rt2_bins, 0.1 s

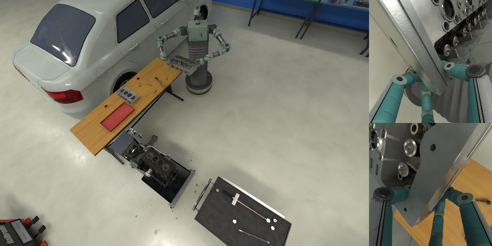R 413 -415 956, -42 24 -87, 71 -51 -48, 24, tips 0 -24 143, 9 15 146, 1 19 138. L 439 -22 949, -24 -68 -69, -42 -56 71, 26, tips 0 23 144, -3 -18 143, -12 -18 142. Base. Camera 2319 34 2515, -49 -10 -87, -6 99 -9

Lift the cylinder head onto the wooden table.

0 128 128 128 128 128 128 239 128 128 128 128 128 128 128 128 128 128 128 128 128 128 128 236 128 128 128 128 128 128 128 128 128 127 127 128
